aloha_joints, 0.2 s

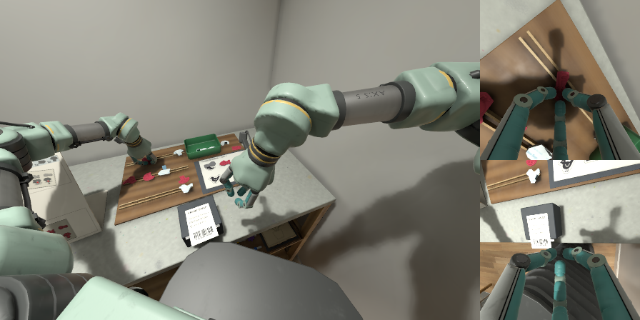R joints 113 10 -94 118 -95 73 -6, 334 100 201, -1 33 -95, 4 -94 -33, 13, tips 0 -15 147, 12 7 147, -12 7 147. L joints 105 70 -125 80 -116 68 27, 518 596 29, 26 20 -94, 81 48 33, 13, tips 0 13 148, 13 -8 148, -13 -8 148. Torso joints 298. Base. Camera 105 26 540, 71 21 -67, 28 -96 0
[1.827, 1.220, -2.175, 1.402, -2.024, 1.179, 0.472, 0.09, 0.000, 0.013, 0.148, 0.013, -0.008, 0.148, -0.013, -0.008, 0.148, 1.967, 0.180, -1.632, 2.055, -1.658, 1.273, -0.104, 0.09, 0.000, -0.015, 0.147, 0.012, 0.007, 0.147, -0.012, 0.007, 0.147, 0.298, 0.000, 0.000, 0.000]

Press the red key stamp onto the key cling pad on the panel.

[1.820, 1.217, -2.175, 1.395, -2.018, 1.172, 0.470, 0.00, 0.000, 0.007, 0.145, 0.007, -0.005, 0.144, -0.007, -0.005, 0.144, 1.967, 0.179, -1.633, 2.053, -1.657, 1.273, -0.106, 0.09, 0.000, -0.015, 0.147, 0.013, 0.007, 0.147, -0.012, 0.007, 0.147, 0.298, 0.000, 0.000, -0.001]
